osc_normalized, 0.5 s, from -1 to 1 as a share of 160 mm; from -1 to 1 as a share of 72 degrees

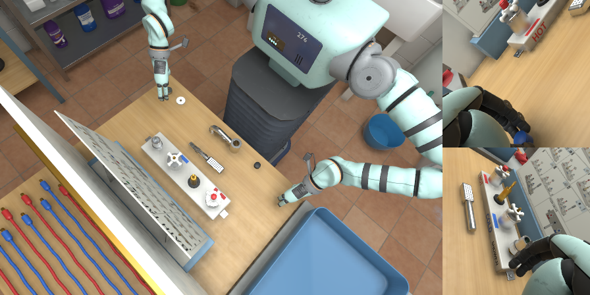R 390 -213 146, -1 -1 -100, 73 68 -1, 45, tips 13 10 105, 20 68 105, 5 68 105. L 327 316 30, 0 0 -100, -99 17 0, 11, tips 13 -27 104, 20 -49 105, 5 -52 105. Base. Camera 653 234 881, -32 -22 -92, -71 70 9

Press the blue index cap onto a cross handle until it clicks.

[0.092, -0.324, 0.042, 0.010, -0.006, -0.088, -0.13, 0.000, 0.000, 0.000, 0.000, 0.000, 0.000, 0.000, 0.000, 0.000, 0.305, -0.544, 0.295, -0.001, 0.003, -0.089, 1.00, 0.003, -0.027, -0.005, -0.003, 0.014, -0.004, 0.001, 0.015, -0.003, 0.000, 0.000, 0.000]
